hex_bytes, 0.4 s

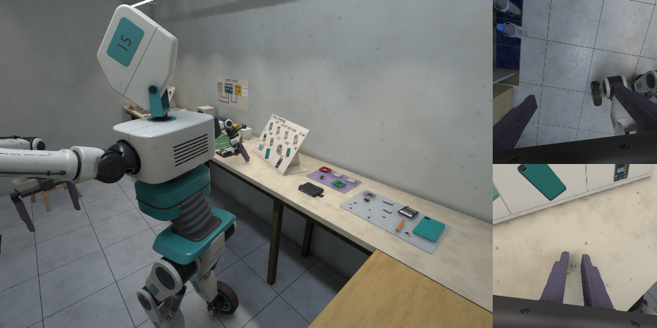R 22 613 1402, 50 87 -4, -9 1 -100, 21. L -653 531 672, 0 100 0, 52 0 86, 128. Base. Camera 1446, 1 42 91, 100 -2 0

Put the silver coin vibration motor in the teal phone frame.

7C58077F180DB777E5D67800800800800800800000800800800
